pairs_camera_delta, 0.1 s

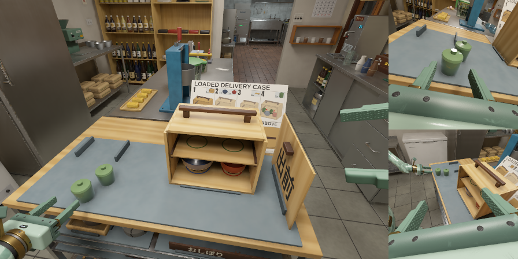R 234 18 280, -78 7 62, 41 -69 60, 110. L -375 212 541, 17 -32 93, 99 9 -14, 64. Base. Head 9 33. Camera 1371, 0 -84 -55

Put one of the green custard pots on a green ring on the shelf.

R: position x=+0 y=+0 z=+0 | L: position x=+0 y=+1 z=+0 rotation rx=+0.0 ry=+0.1 rz=+0.1 grip=+23 | base forward=+0 left=+0 turn_left=+0.0 | head pan=+0.0 tilt=+0.1
